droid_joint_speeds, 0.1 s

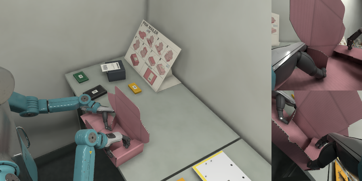R joints 35 12 -45 116 -5 -94 34, 493 -73 73, 16 -12 -98, 98 16 15, 64, tips 15 6 124, 21 85 126, 4 85 125. L joints 30 23 -25 72 105 -40 -29, 564 97 20, 2 -85 -53, -92 19 -34, 56, tips 20 -13 120, 21 -85 125, 4 -84 125. Torso joints 295. Base. Camera 224 -707 1037, 37 65 -66, 87 -49 0

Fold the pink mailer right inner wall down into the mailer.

[0.12, -0.05, -0.08, -0.18, 0.09, -0.08, -0.17, 0.49, 0.000, 0.000, 0.000, 0.000, 0.000, 0.000, 0.000, 0.000, 0.000, 0.01, 0.00, 0.00, -0.02, 0.00, -0.01, -0.01, 0.35, 0.000, 0.000, 0.000, 0.000, 0.000, 0.000, 0.000, 0.000, 0.000, 0.000, 0.000, 0.000, 0.00]
